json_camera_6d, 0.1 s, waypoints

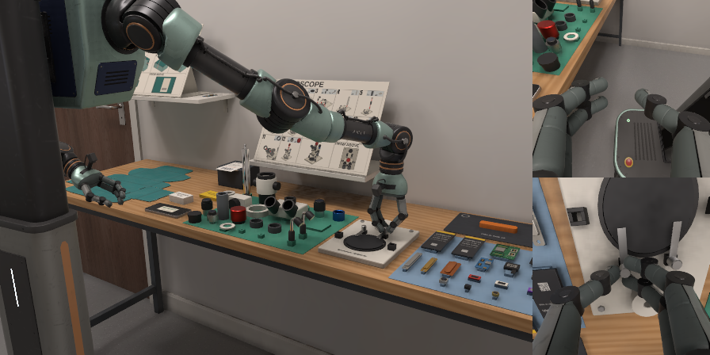R 315 127 1305, 0 96 27, -79 -17 59, 1, tips 0 -9 146, 12 11 147, -12 8 147. L -432 64 1420, 79 54 -29, -48 25 -84, 30, tips 0 24 145, 12 -23 146, -12 -23 146. Base. Camera 532, -3 -96 -27
{"right": {"position": [0.315, 0.127, 1.305], "rotation": [-0.611, 0.216, -0.762, -0.792, -0.167, 0.587], "gripper": 0.001, "thumb": [0.000, -0.009, 0.146], "index": [0.012, 0.011, 0.147], "middle": [-0.012, 0.008, 0.147]}, "left": {"position": [-0.432, 0.064, 1.420], "rotation": [0.382, -0.801, -0.461, -0.482, 0.253, -0.839], "gripper": 0.030, "thumb": [0.000, 0.024, 0.145], "index": [0.012, -0.023, 0.146], "middle": [-0.012, -0.023, 0.146]}, "base": [0.000, 0.000, 0.000]}

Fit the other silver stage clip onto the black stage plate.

{"right": {"position": [0.316, 0.135, 1.307], "rotation": [-0.611, 0.217, -0.762, -0.792, -0.166, 0.588], "gripper": 0.000, "thumb": [0.000, -0.005, 0.144], "index": [0.012, 0.007, 0.145], "middle": [-0.012, 0.005, 0.146]}, "left": {"position": [-0.432, 0.064, 1.420], "rotation": [0.385, -0.799, -0.462, -0.481, 0.254, -0.839], "gripper": 0.029, "thumb": [0.000, 0.024, 0.145], "index": [0.012, -0.023, 0.147], "middle": [-0.012, -0.023, 0.147]}, "base": [0.000, -0.001, 0.000]}
